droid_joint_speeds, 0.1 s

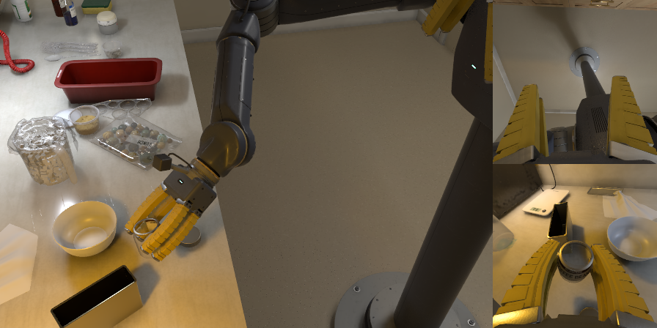R joints 85 23 -107 84 29 -47 -63, 836 -39 87, 84 29 -46, 19 -95 -25, 52. L joints 125 31 -78 120 -91 122 -131, 351 102 431, 0 0 -100, -8 -100 0, 110. Camera 883 523 789, -30 -66 -69, -91 41 0

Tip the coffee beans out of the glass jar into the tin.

[-0.14, -0.10, -0.16, -0.11, -0.29, -0.14, -0.16, 0.62, 0.00, 0.00, 0.00, 0.00, 0.00, 0.00, 0.00, 0.00]
